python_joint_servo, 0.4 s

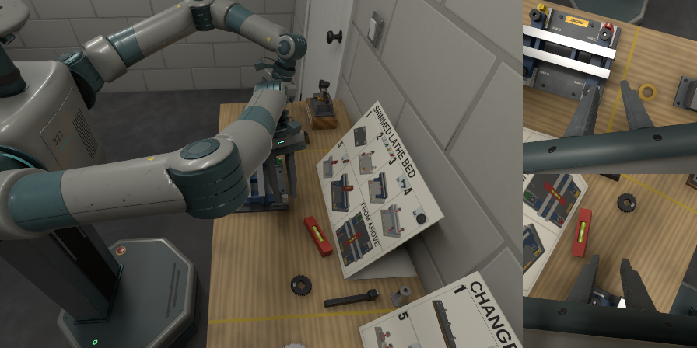R joints 105 11 -105 89 -88 100 147, 640 -88 141, 12 -41 -90, -95 -31 1, 36. L joints 106 36 -108 84 -59 89 -112, 611 217 142, -29 -14 -95, -40 91 -1, 36. Torso joints 637. Base. Camera 545 -615 769, 4 69 -72, 100 -6 0
right.servo_j([1.836, 0.198, -1.835, 1.559, -1.543, 1.749, 2.559])
right.gripper.move(0.036)
left.servo_j([1.850, 0.632, -1.884, 1.474, -1.027, 1.561, -1.955])
left.gripper.move(0.036)
torso.move(0.637)
base.move(0.000, 0.000, 0.000)

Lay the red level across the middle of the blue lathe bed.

right.servo_j([1.774, 0.075, -2.019, 1.252, -1.720, 1.768, 2.392])
left.servo_j([1.865, 0.859, -1.881, 1.552, -0.858, 1.370, -1.410])
